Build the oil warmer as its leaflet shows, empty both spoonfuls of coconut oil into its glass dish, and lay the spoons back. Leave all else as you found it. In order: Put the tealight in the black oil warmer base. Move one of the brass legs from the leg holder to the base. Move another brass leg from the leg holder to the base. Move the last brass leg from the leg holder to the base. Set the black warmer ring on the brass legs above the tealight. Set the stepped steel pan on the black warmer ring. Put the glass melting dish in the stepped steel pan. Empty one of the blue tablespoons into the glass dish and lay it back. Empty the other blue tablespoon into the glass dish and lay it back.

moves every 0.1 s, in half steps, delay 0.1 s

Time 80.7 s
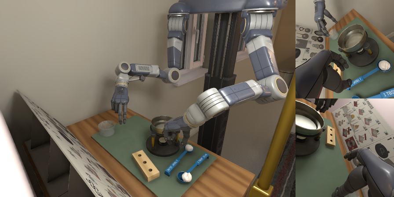C524 R466605433496600493498493400096t515489624i524602625m507604625r490540566l479539559e532574497 L526607382499600501576501435029t515475625i523431625m506431625r490460566l478461559e610560399

R413526521506546495500i500501500 L501542502
R435518516503536497500 L500522503
R459512511502524499500
R481506505
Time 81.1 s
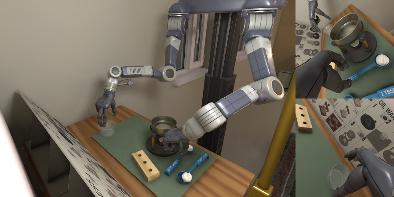C524 R448611437499600498465498407096t515489624i524605625m507604625r490540566l479539559e525570493 L526617381500600500576501435029t515475625i523431625m506431625r490460566l478461559e609562401

R495500504501504502500
hold
hold
hold
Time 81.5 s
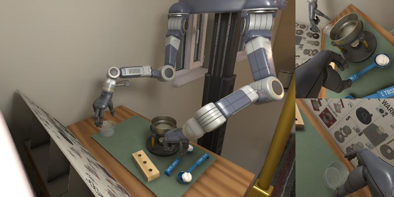C524 R445612438499600499459499409096t515489624i524604625m507604625r490540566l479539559e524569492 L526617382500600500576500435029t515475625i523431625m506431625r490460566l478461559e609562401

hold
R501500502 L503498500
hold
R501500502
L501498502
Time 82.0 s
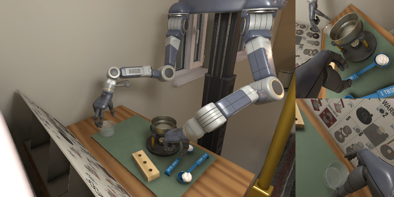C524 R446612437499600499460499409096t515489624i524604625m507604625r490540566l479539559e524570492 L526617381500600500576500435029t515475625i523431625m506431625r490460566l478461559e609562401

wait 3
Ri499500500m499500500r500499505l500499501
Rt500499500i498501500m499501500r499501525l501497514
Rm498502500r497526550l499509538
Rt500499500i498501500m498502500r496556549l493542546
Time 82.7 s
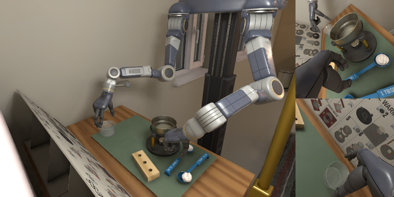C524 R446612437499600499460499409096t515489623i522605625m506605626r490538583l480536569e524570492 L526617381500600500576500435029t515475625i523431625m506431625r490460566l478461559e609562401

Rr499557528l491562528
Rr500536505l495550505
Rr501517498l499526493
Rr500510498l501510495
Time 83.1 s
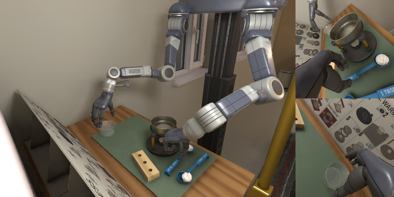C524 R445612437499600499460499409096t515488623i521606624m504606626r488598623l472597606e524570492 L526617381500600500576500435029t515475625i523431625m506431625r490460566l478461559e609562401

hold
Rl499505497
Rr500501500
hold
